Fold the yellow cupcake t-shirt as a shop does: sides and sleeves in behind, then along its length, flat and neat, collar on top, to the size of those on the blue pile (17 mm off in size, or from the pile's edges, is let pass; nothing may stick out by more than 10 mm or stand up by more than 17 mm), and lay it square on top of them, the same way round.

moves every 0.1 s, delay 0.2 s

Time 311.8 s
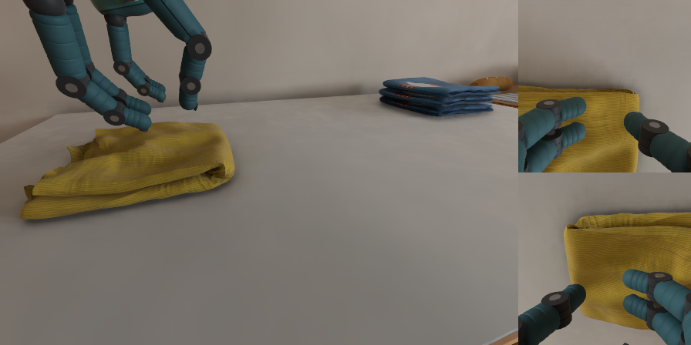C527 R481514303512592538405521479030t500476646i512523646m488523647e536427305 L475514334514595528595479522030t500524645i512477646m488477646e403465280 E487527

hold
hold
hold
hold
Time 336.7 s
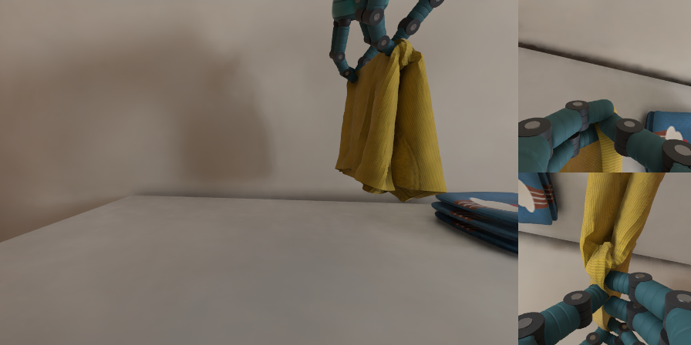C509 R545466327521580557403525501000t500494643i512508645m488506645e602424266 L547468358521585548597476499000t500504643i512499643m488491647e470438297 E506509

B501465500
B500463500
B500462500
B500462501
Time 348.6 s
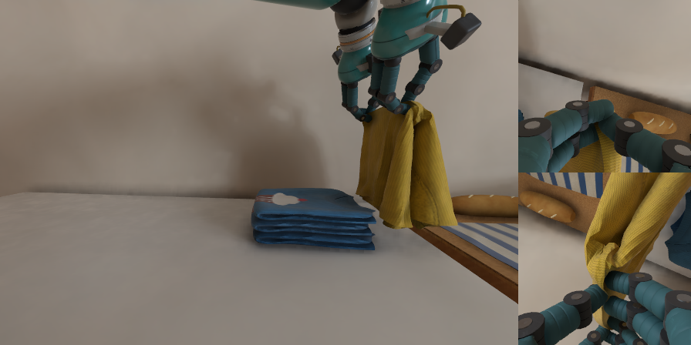C509 R558484338542570558414551501000t500494643i512508645m488506645e602432273 L560485370544574551586449499000t500504643i512499643m488491647e472452302 E506509

R484502501500500499500e485496508 L484502501499501500500
R483501501 L483502501499501499500
R482501501500500499500 L482501501
R481502501499500498500 L481502501500500499500
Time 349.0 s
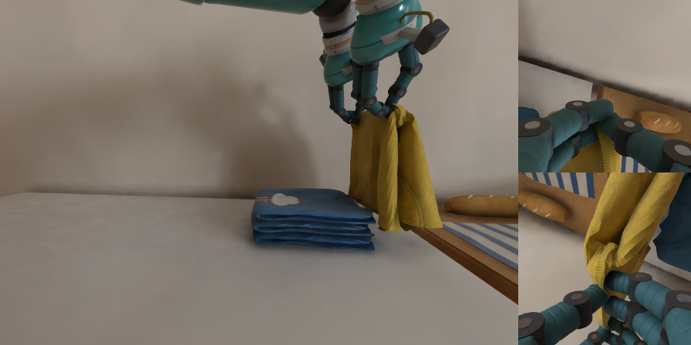C509 R551485339543570557415552502000t500494643i512508645m488506645e595432277 L553486370545574549586449499000t500504643i512499643m488491647e464453304 E506509

R481501501 L481501501500500498500
R481501501500500499500 L481502501500500498500
R481502501500500498500 L481502501500500498500
R481503501500500498500 L481503501500500498500
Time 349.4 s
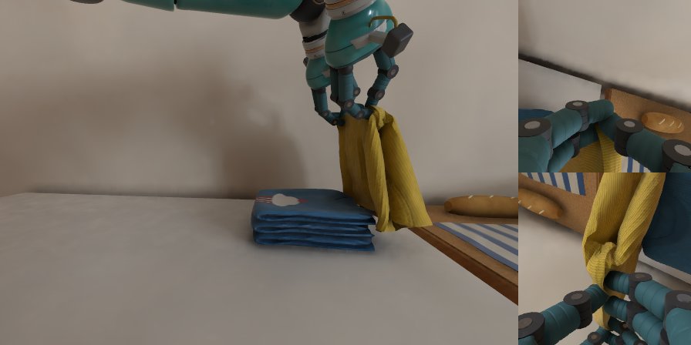C509 R543486339545569556416554501000t500494643i512508645m488506645e587431281 L545487371547573549585447499000t500504643i512499643m488491647e453453307 E506509

R481505500500500497500 L481505501500500498500
R481507500500500497500e478501507 L482506501499500497500
R482509500500499497500e477501506 L482508500499500497500
R482510500500499497500 L482510500500500497500
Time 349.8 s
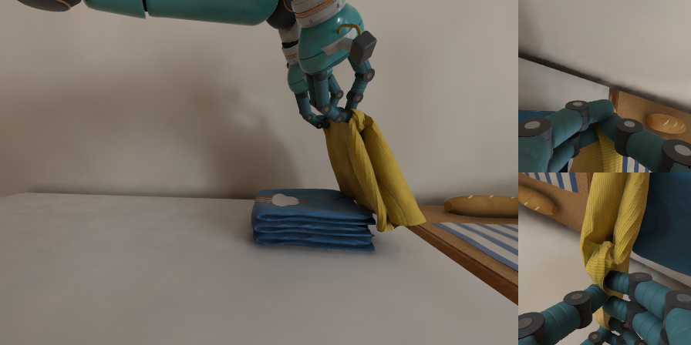C509 R535488339548568556418557501000t500494643i512508645m488506645e579432285 L537489371549571550583444499000t500504643i512499643m488491647e443455308 E506509

R483509500500500497500 L483510500500500497500
R484510500500500497500 L484511501500500497500
R485510500500500498500 L485510501500500497500
R487510500500500498500 L486510500500500498500
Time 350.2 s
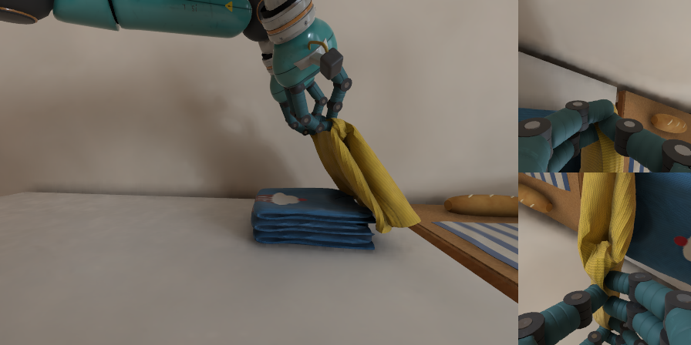C509 R527491340550565556420560501000t500494643i512508645m488506645e569433288 L529493371552569549580440499000t500504643i512499643m488491647e434458308 E506509

R488510500500500498500 L488510500500500498500
R488510501500500498500 L488511500500500498500
R489510501500500498500 L489510500500500498500
R490510500500500498500 L490510501500500498500
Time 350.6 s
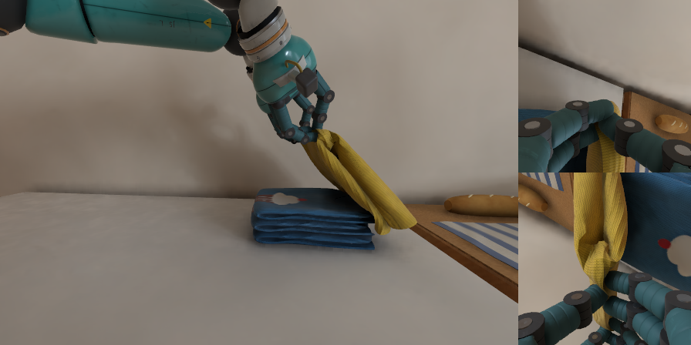C509 R522496340552564556422563501000t500494643i512508645m488506645e562436290 L523497371555567549578437499000t500504643i512499643m488491647e426461308 E506509

R491509499 L492509500500500498500
R492508500500500499500 L492509500
R494507500500500498500 L494507500500500499500
R496505500 L496505500
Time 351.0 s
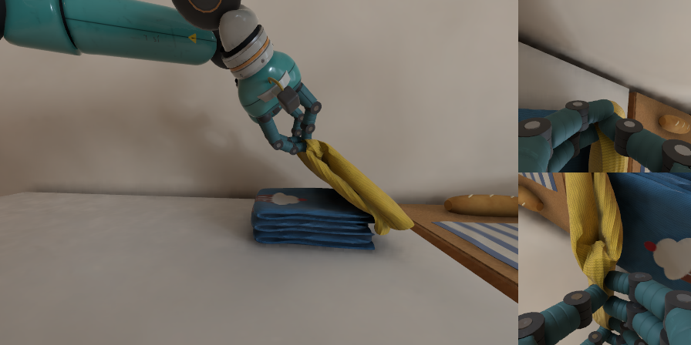C509 R517500340554563556424565501000t500494643i512508645m488506645e556439292 L519501371557566550576435499000t500504643i512499643m488491647e421464307 E506509

hold
hold
hold
hold
hold
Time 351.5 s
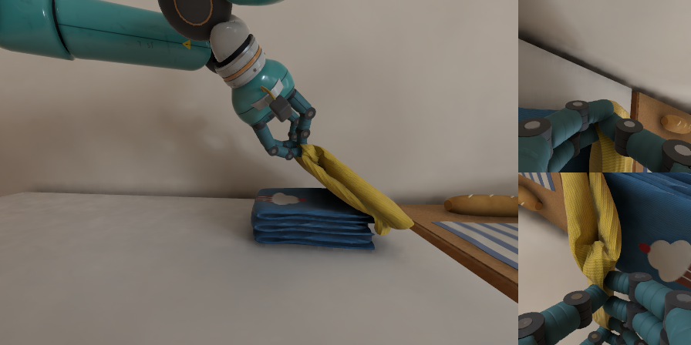C509 R516502340555562556425566501000t500494643i512508645m488506645e553440292 L518503371557565550576435499000t500504643i512499643m488491647e419465307 E506509

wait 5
R497502500e494498499 L497502501500500499500
R494505500e489496498 L493505501
R490506500500500499500e485496497 L490507500500500498500
R489508500500499498500e484500498 L490508500
R489510500e486505500 L489510501499500498500
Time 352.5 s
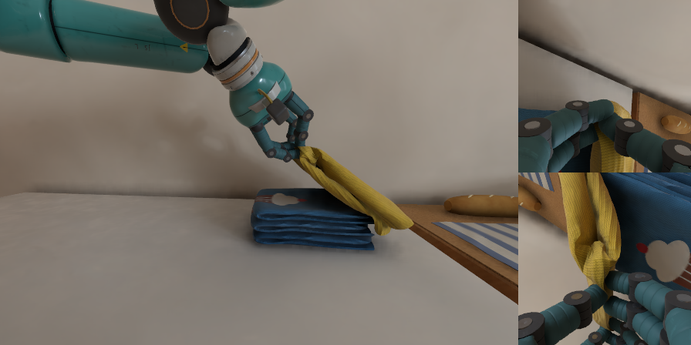C509 R515503340555562556425566501000t500494643i512508645m488506645e551440292 L516504371558565550575434499000t500504643i512499643m488491647e418466306 E506509

R489509501500500499500 L488508501
R488510500500500498500 L488511500500501498500
R488512500 L488512500500501498500
R488512500500500498500 L488512501500500498500
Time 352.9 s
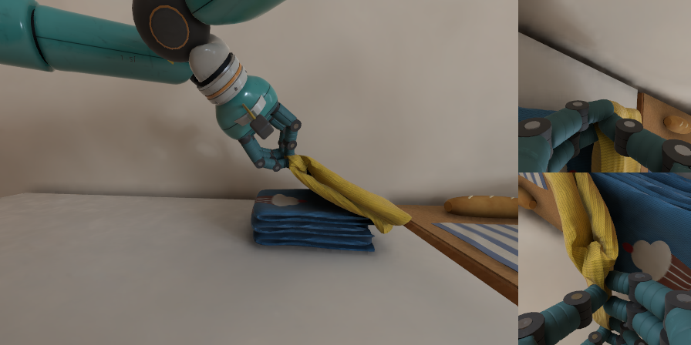C509 R510507340556560557426568501000t500494643i512508645m488506645e544442291 L512508371559564549573432499000t500504643i512499643m488491647e413469305 E506509

R488512500500500498500 L489511501500500497500
R489512500500500498500 L489512500
R490512500500500498500 L490512500500500498500
R491511500500500498500 L491511500500500498500
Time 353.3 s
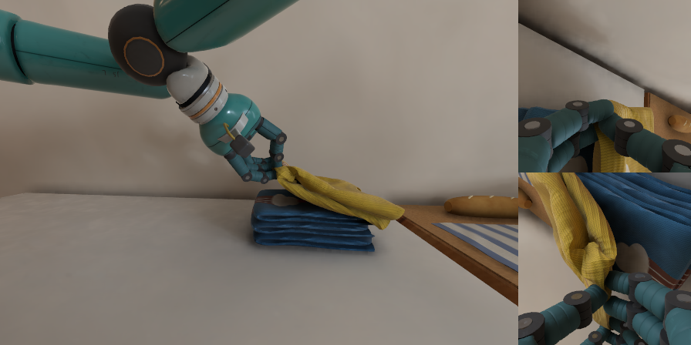C509 R505512340558559556429570501000t500494643i512508645m488506645e537447292 L507513372562561549571430499000t500504643i512499643m488491647e408472303 E506509

R492510500 L491510500500500498500
R493509500501499499500 L493509500500500498500
R495508500501499499500 L495508500
R497505500500500499500 L497504501
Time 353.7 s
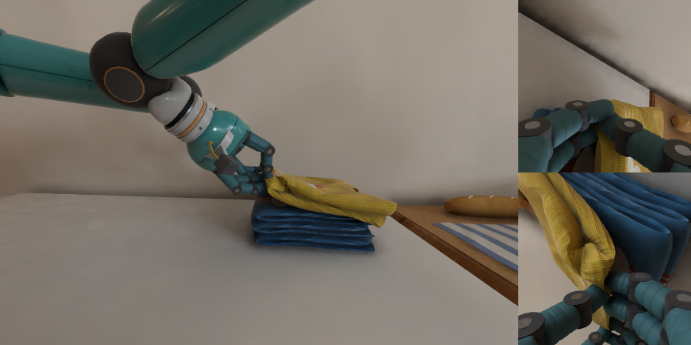C509 R501517340560557556431572501000t500494643i512508645m488506645e532452291 L502518372564560549569427499000t500504643i512499643m488491647e404476301 E506509

hold
L500501500
hold
hold
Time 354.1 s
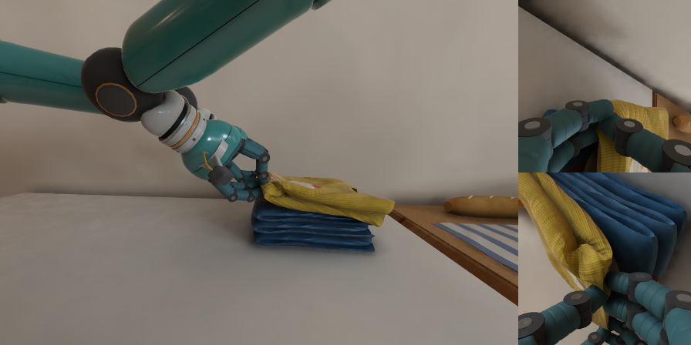C509 R499520340560556557432573501000t500494643i512508645m488506645e530454291 L501520372564559549568427499000t500504643i512499643m488491647e403477300 E506509

R498500501 L499501500
R497501501500500499500 L498502500500500499500
R496503500 L497503501
R495504500 L496503501500499499500
R495504501500500499500 L496504501e497499499
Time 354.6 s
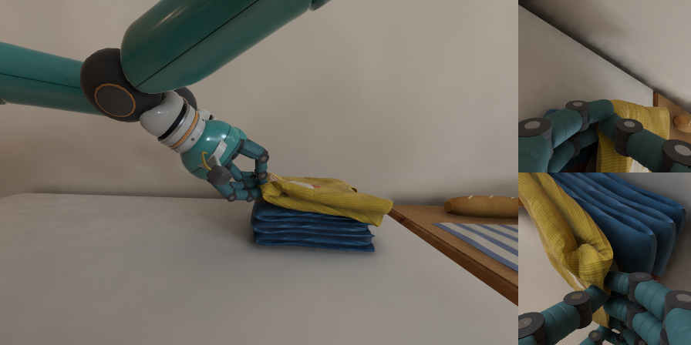C509 R499520340561556557432573501000t500494643i512508645m488506645e529454291 L501521372565559549568427499000t500504643i512499643m488491647e403477300 E506509

R495504501 L497504500500500499500
R496504501500500498500 L497504500500500499500
R496504501 L497505500500500498500
R496505500500500498500 L497506500500500498500
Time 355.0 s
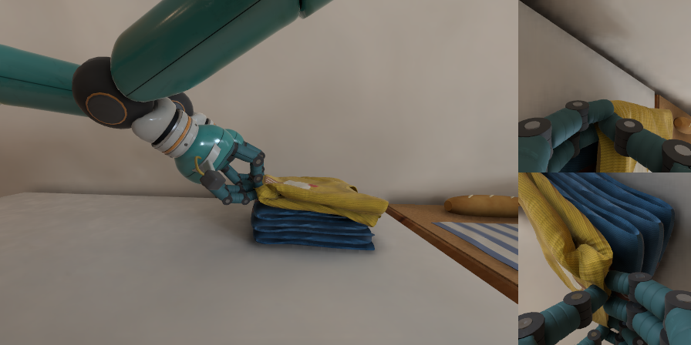C509 R497521341561555557433574501000t500494643i512508645m488506645e526456290 L499522372565558549567426499000t500504643i512499643m488491647e402477300 E506509

R496505500 L498505501500500498500
R497504500500500499500 L498503501
R498503500500500499500 L499503500
L499502500
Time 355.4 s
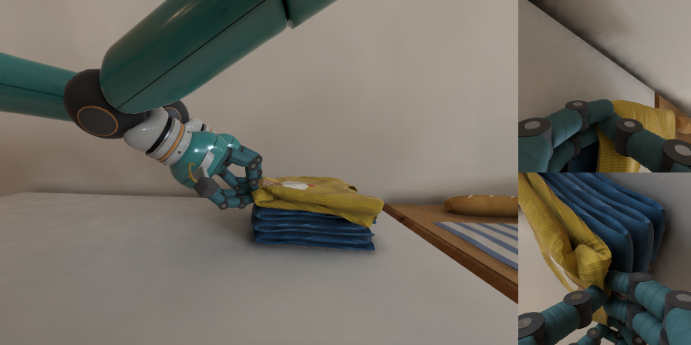C509 R495523341563553557435576501000t500494643i512508645m488506645e523459289 L498524372567556549564424499000t500504643i512499643m488491647e401479299 E506509

hold
R500500500 Lt500495498i500501500m500509497
Lt500499500i500497501m500506498
hold
Rt500505497i500495498m500496498 Lt500501500i500495501m500503498
R499499500t500496500i500503500m500504500 L500500500t500507501i500491502m500497499
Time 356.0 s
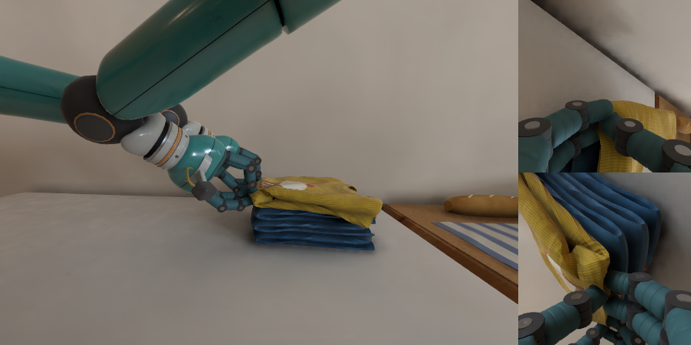C509 R495524341563553557436577501000t500494643i512508645m488506645e522460289 L498525372567556549564424499000t500505643i512498644m488491647e401479299 E506509

R499498500t500490502i500508501m500509501 L499499500t500511502i500488503m500493500
R499498500t500489502i500509501m500510501 L499498500t500511502i500490502m500492501
R500498500t500492502 L500497500500500499500m500494501
R500498500t500497501i500503501m500503501 Lt500503500
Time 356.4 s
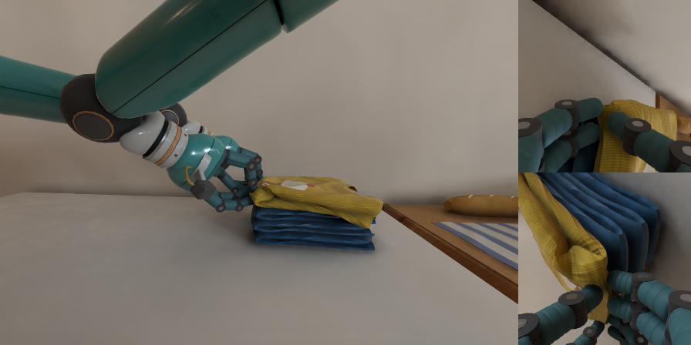C509 R494523341563553557436577501007t500488644i512512646m488511646e522460289 L497525372567556549565424499007t500513645i512488646m488488646e400479299 E506509

Re496496498 L499499500
R499499500 L499499500
hold
L500500500
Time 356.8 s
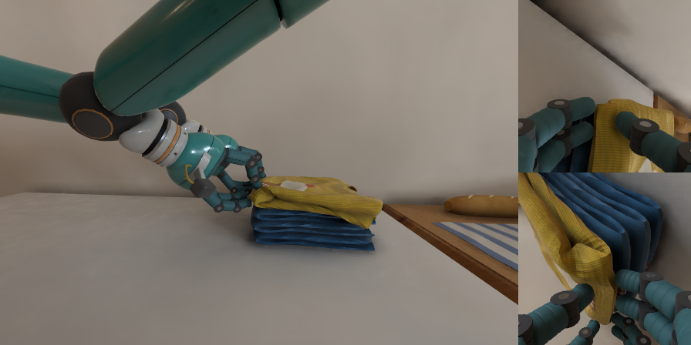C509 R494523341564552557436577501017t500483646i512517647m488516647e522459289 L497524372567555549564423499016t500517645i512484647m488484647e400479298 E506509

hold
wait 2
R496500500t500498500i500502500m500502500 L496500501t500502501i500498500m500498500
R492499500 L492499501
R489499500 L489499500t500502500
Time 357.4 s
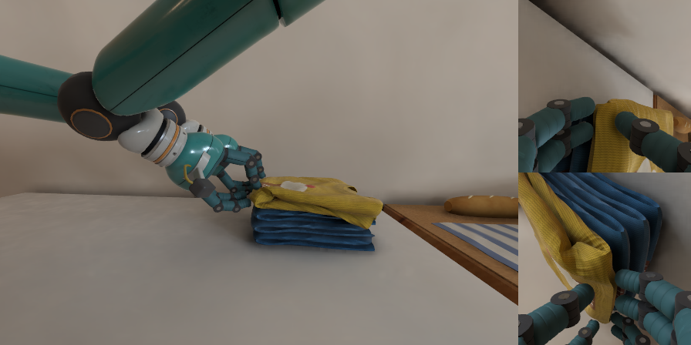C509 R494523341563553557436577501016t500483646i512517647m488516647e521459288 L497524372567555549564423499016t500517645i512484647m488484647e400479298 E506509

R488499500t500497500i500503500m500503500 L489498499t500503500i500497500m500497500
R489498500500500502500t500495500i500505500m500505500 L489498500500500502500t500505500i500495500m500495500
R490497500500500504500 L490497500500500505500
R491496501500500505500 L491496500500501506500
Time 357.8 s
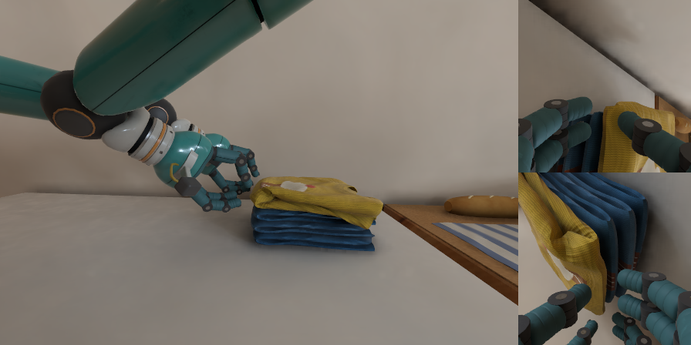C509 R489522341563553556435576501022t500480646i512519647m488519647e518461287 L492523372567556549564423499022t500520646i512481647m488481647e397478297 E506509

R492495501500500505500 L492495500500500506500
R493495500500500505500 L493496500500500505500
R494495500500500505500 L494495500500500505500
R496495500500500504500 L496495500500500504500
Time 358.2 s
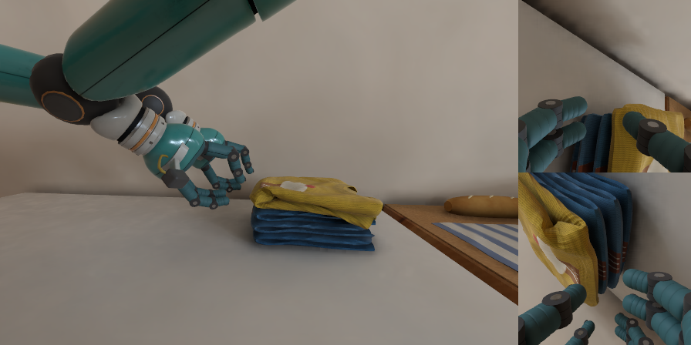C509 R485521341559557556430571501029t500476646i512523647m488522647e517460286 L488522372562561549571429499029t500524646i512478647m488477647e396475296 E506509

R498496500500500504500 L498496500500500503500
R499498500 L499498500500500502500
hold
hold
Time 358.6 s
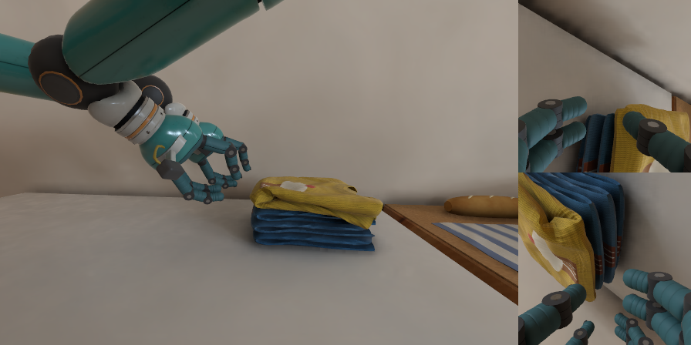C509 R484519341556561556426567501029t500476646i512523647m488522647e518458287 L487520372559564549574433499029t500524646i512478647m488477647e396473296 E506509

R503489498499501503500t500497500i500503500m500504500 L501494500500500502500t500503500i500497500m500497500
R507478495498501506500t500488500i500511500m500512500 L503487500500500505500t500512500i500488500m500489500
R510471493498501509500t500480500i500519500m500520500 L505482499500500506500t500519500i500480500m500481500
R512471491498502510500t500475500i500525500m500525500 L505482498500500506500t500525499i500475499m500475499
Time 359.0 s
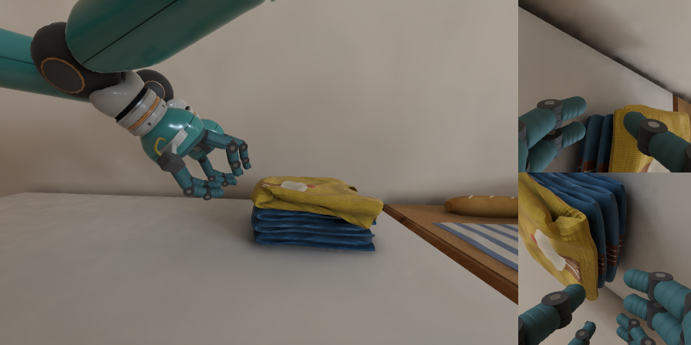C509 R485514340553564555423564501036t500473646i512526647m488526647e523453288 L487517372556566549577436499036t500527646i512474647m488474647e397470297 E506509

R514471491498502510500t500475499i500526499m500526499e532472503 L505480498501500507500t500527499i500473499m500472499
R516473490497502511500m500518499 L506479498500500508500t500528499i500472499m500472499e511482505
R519480489497502512500i500510499 L508478498500500509500t500526500i500478501m500478501e515479506
R523487488496502512500t500496500 L510475498501500509500t500516500
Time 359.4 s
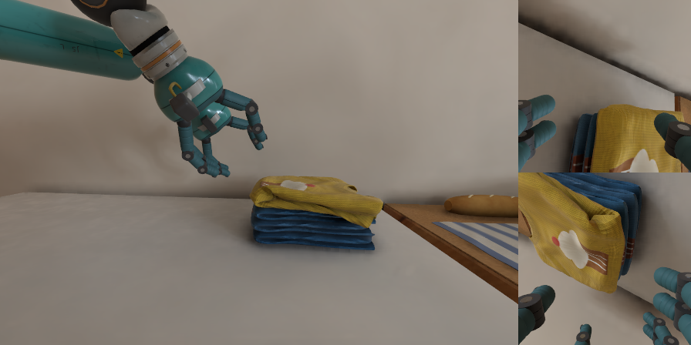C509 R490503337545572552415552501088t500447646i512551647m488552647e533444290 L489509372550571549582443499089t500554646i512448647m488447647e399466298 E506509

R527496486495500510500 L510480497500500509500i500491500m500491500
R531498485494499509500 L511478497500500509500t500502499
R535499482494498510500 L513478496500501509500t500501500i500497499m500497499
R539500481494498510500 L513478495501501509500
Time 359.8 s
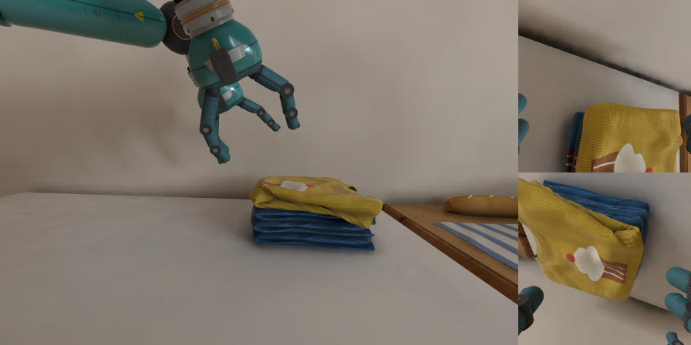C509 R500498331532582547407537499100t500441645i512557646m488558647e551437291 L493500371540577550589454498126t500574646i512428647m488428647e406458300 E506509

R542500481493498510500 L515479495501502509500
R543500481493498510500 L516480495501502509500
R543500484494498510500e560504478 L518481494501502509500
R543500486494497509500 L519481493501501508500
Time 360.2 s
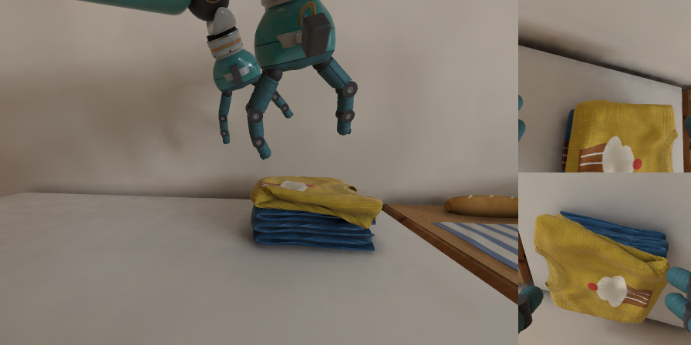C509 R517498322517590540403522492100t500440646i512558646m488558647e577438288 L499491369531581550594467496126t500575646i512426647m488426647e415451303 E506509

R541500489494494507500 L520482492501501508500
R539502492495492505500 L521484492501502508500
R537505494496490503500 L521485493502502508500
R536507494497489502500 L521485493502501508500
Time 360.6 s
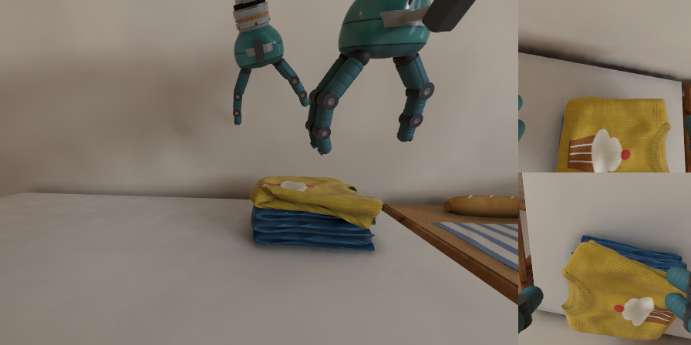C509 R537499316502595532402508482100t500440646i512558646m488558647e607442274 L508482365520584550598481493126t500575646i512426647m488426647e429443304 E506509

R533509494498488502500 L520487493501501507500
R531510495498489501500 L520489492501501506500
R529510497498490501500e521504472 L518491493501501506500
R527510497499491501500 L517491494501501506500
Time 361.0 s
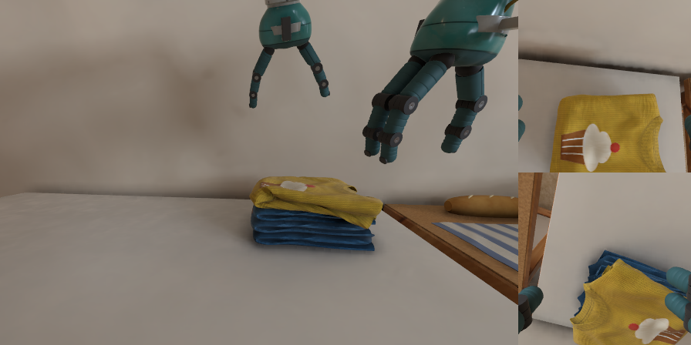C509 R550502314495596529406505467100t500440646i512558646m488558647e619446264 L516477362513585552599490491126t500575646i512426647m488426647e439439303 E506509

R524510497499491501500 L516492494501501505500
R520509497499493501500 L515493495501501504500
R512505499499496500500 L508497497500501503500
R504501500
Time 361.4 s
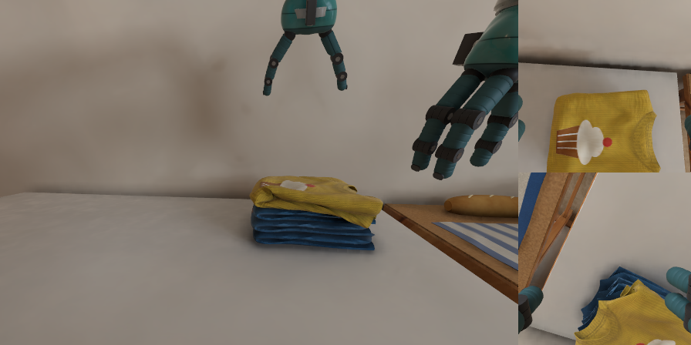C509 R561506312489596526411502455100t500440646i512558646m488558647e627448253 L523473360507585553599499489126t500575646i512426647m488426647e450436302 E506509

hold
hold
R500500500500503503500t500506500i500495500m500496500 L506505502501500500500t500496500i500504500m500504500
R501501501500506506500t500513500i500488500m500488500 L512510504502500501500t500488500i500512500m500512500
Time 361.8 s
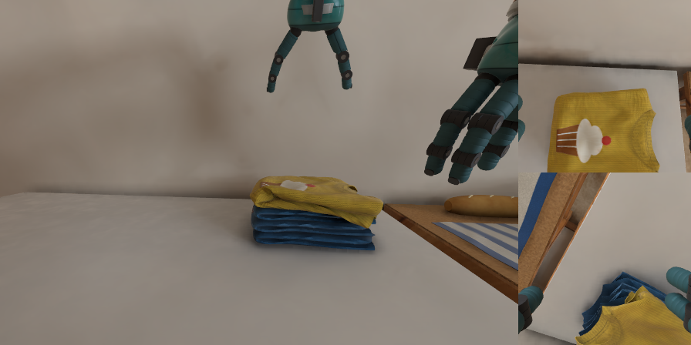C509 R563507312489596525412502453100t500440646i512558646m488558647e628449250 L524472359506585553599501488126t500575646i512426647m488426647e453435301 E506509

R501502502500507508500i500487500m500488500 L516514505503500503500i500512500m500512500
R500502502500508509500t500508500i500488500m500488500 L517515506504500503500t500490499i500511499m500511499
R500502502500509510500t500504500i500488500m500488500 L517517506504500503500t500493499i500511499m500511499
R500504503500510511500t500503500i500488500m500488500 L517519506504500503500t500494500i500512500m500511500
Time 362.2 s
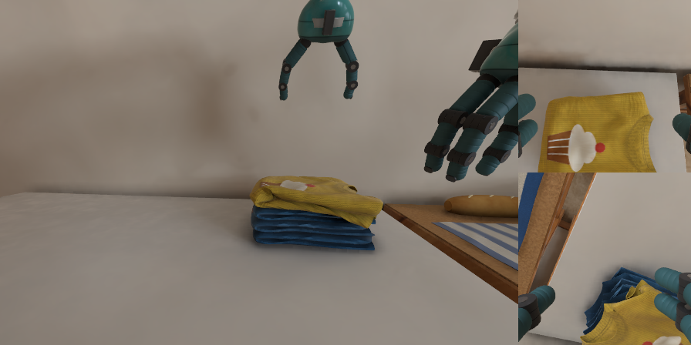C509 R563508313482595526409494460078t500452646i512547646m488547647e629449248 L529477361503583555599504488109t500564646i512438647m488438647e458437301 E506509

R499505504499511511500t500505500i500488500m500488500 L518522507505501503500t500494500i500513500m500512500
R499507504499512512500t500508500i500488500m500488500 L518523508505501503500t500494500i500513500m500513500
R498508505500512512500t500510500i500494500m500490500 L517524508505500504500t500492500i500512500m500512500
R497509505500512513500t500512500i500495500m500495500 L516525507506500504500t500492500i500512500m500512500
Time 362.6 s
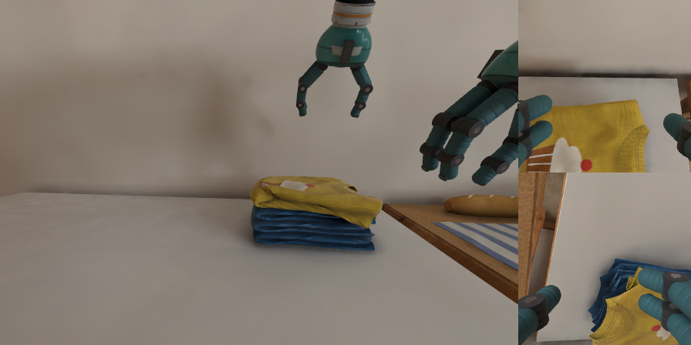C509 R563509314471591529406478475060t500456646i512533647m488534647e631451244 L537486364500579561599509488088t500556646i512452646m488451647e467442300 E506509

R497510506500512513500t500512500i500496500m500496500 L515527507506501504500t500491500i500512500m500512500
R496511506500512513500t500501500i500497500 L512527507505500504500t500491500i500512500m500512500
R495512507500512512500t500505499i500493499m500493499 L511526507504500504500t500490500i500512500m500512500
R495512507500511512500t500502500i500499500m500499500 L509526507503501504500t500491500i500505500m500505500
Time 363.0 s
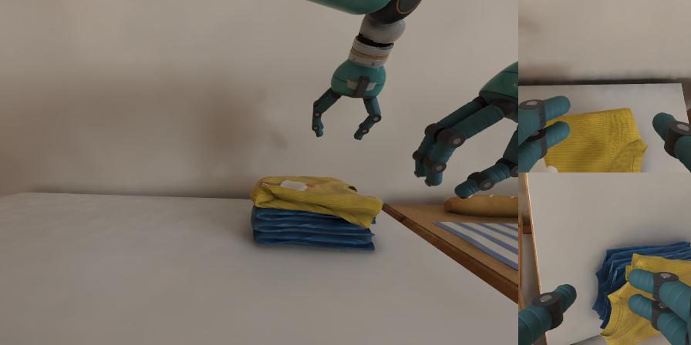C509 R561513317460585535409460492040t500470646i512526647m488526647e633453240 L544497367496574567598516489064t500547646i512466646m488465647e477449298 E506509

R494511506500510512500t500509498i500496499m500496499 L508526506503501504500t500488500i500505500m500505500
R493510506500509511500t500502500i500502500m500502500 L507526506503500504500t500488500m500503500
R487511508502506511500t500501500 L506524505502500504500i500500501m500501500
R481513509504504511500t500499501 L505522505502501503500t500497499i500504499m500505499
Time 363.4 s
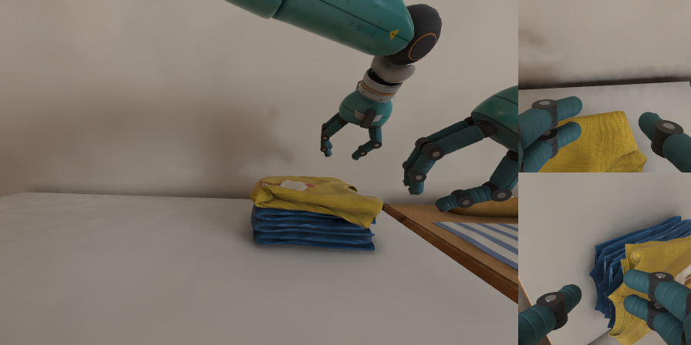C509 R558518320452577542417444507032t500474645i512523646m488523646e634455239 L547508370491571570597523489043t500534646i512474646m488474647e485458296 E506509

R478513509504503510500 L504519504502501503500t500497500i500501500m500501500
R479510508503502509500e496508515 L502517503t500495499i500504499m500503500
R488506504 L501509502501500501500t500490498i500506499m500505499
R496501501501500502500 L500503501t500498500i500501500m500501500
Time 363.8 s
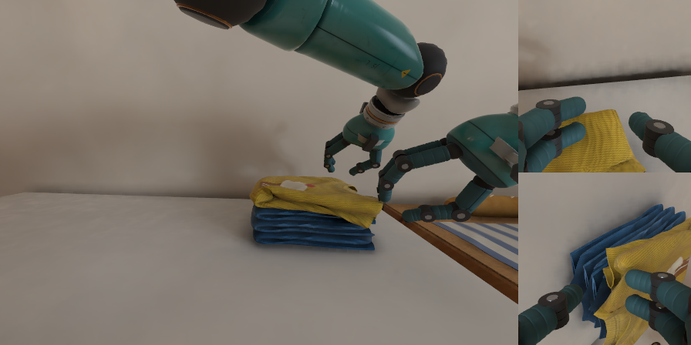C509 R550523324443566548428431509034t500474645i512525646m488524646e633459244 L549517372488568572595528489034t500528645i512477646m488477646e493467291 E506509

Li500497501m500498501
Li500496501m500496501
hold
Lm500499500
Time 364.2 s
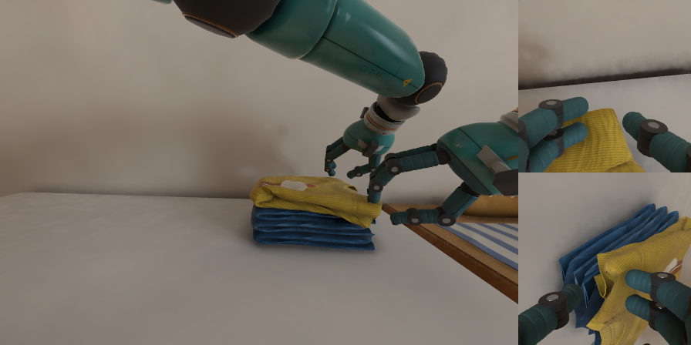C509 R548524324441564549430429508034t500474646i512525646m488524646e633460246 L549519373488568573595528489029t500524645i512478646m488478647e494469290 E506509

R499501501t500494500i500506501m500507501 L500500500
R498501501 L500502500
R496501502m500505500 L500504500
R495501502 L501505500
R494501502 L501505501
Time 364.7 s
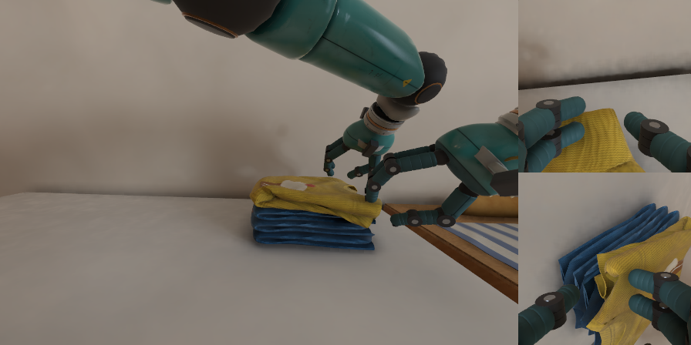C509 R547524325441564549430429508042t500470646i512528647m488529647e632460247 L549519373488568573595528489031t500525645i512477647m488476647e494470290 E506509

R494500502 L500505500
R494500502 L499505500
R493501502 L499505501
R493501502 L500506501
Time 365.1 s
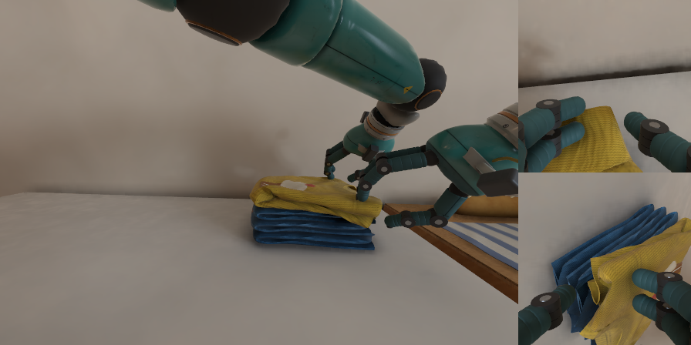C509 R545524326441564549430429508046t500468646i512530647m488530646e632461249 L550521373488568573595528489031t500525645i512477647m488476647e495471290 E506509

R494500501 L501505500
R495500501 L501504499
R495500501 L500504500
R497500501
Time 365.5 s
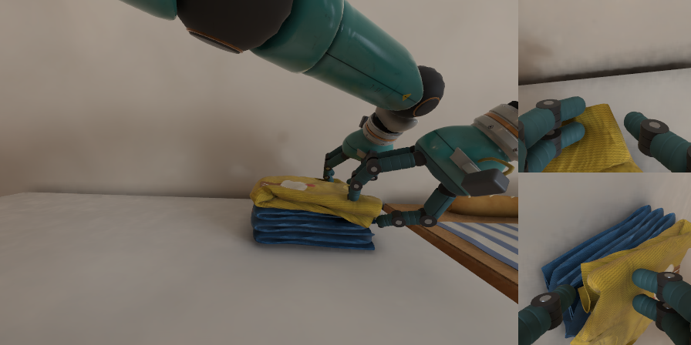C509 R542524326441564549430429508046t500468646i512530647m488530646e631462251 L549524373488568573595528489031t500525645i512477647m488476647e495473289 E506509

R499500500
hold
hold
hold
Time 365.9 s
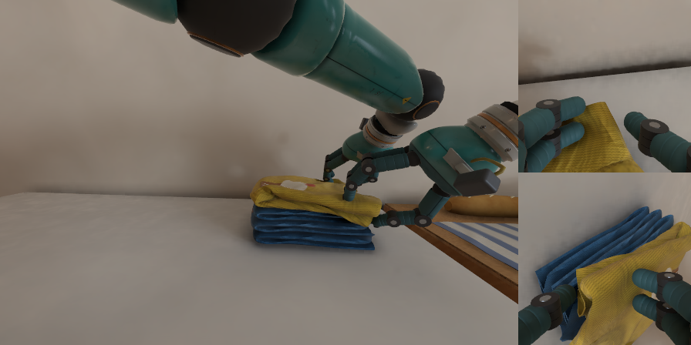C509 R541525326441564549430429508046t500468646i512530647m488530646e630463252 L549524373488568573595529489031t500525645i512477647m488476647e496473289 E506509

Rt500502500i500498500m500499500
Rt500508498i500494498m500495499 L500501500
R500501500t500514496i500489497m500490498
Rt500515496i500488497m500488498
Rt500508498i500492499m500492499
Rt500502500 Lt500499500i500501500m500503500
Rt500499502i500499501m500499501 Lt500497499i500503499m500503499
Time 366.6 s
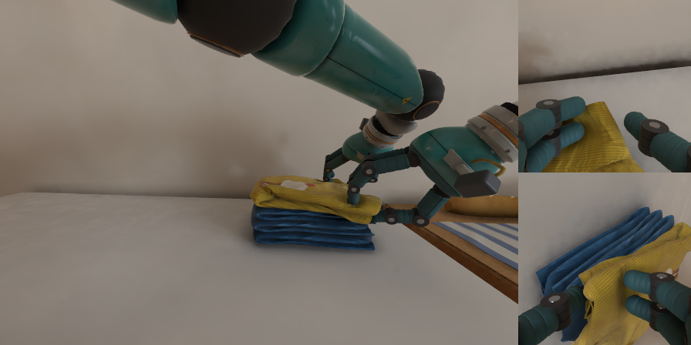C509 R541525326441564549430429508025t500480642i512521645m488522645e630463252 L549524373488568573595529489032t500525645i512477647m488476647e496474289 E506509

L499500500t500499500i500502500m500502500
R500501500t500502500i500498500m500498500 Lt500498500m500502500
Rt500501500i500498500 L499501500500500500500t500494499i500505499m500506499
Rt500500501i500499501m500499501 Lt500499500i500501500m500501500
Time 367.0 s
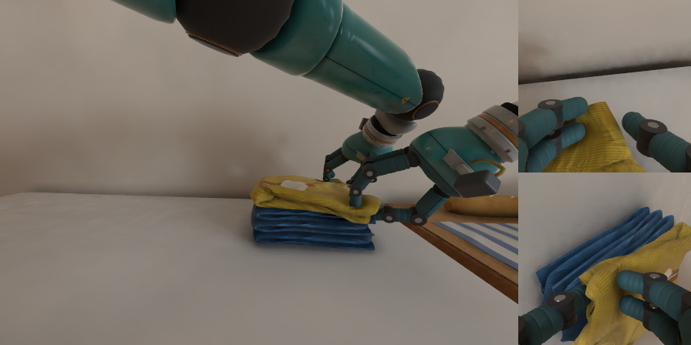C509 R541525326441564549430429508020t500481644i512518645m488519645e630463252 L549524373488568573595529489028t500523645i512478646m488477647e495473289 E506509

Rt500498501i500501501m500501501 Lt500495499i500505499m500506499
Rt500499501i500500501m500500501 Lt500501501i500500501m500501500
Rt500504499i500496499m500497499 Lt500496499i500503499m500505499
R501501500t500502500i500498500m500498500 L500500500t500491497i500507498m500509497
Rt500501500m500499500 Lt500487495i500510496m500512496
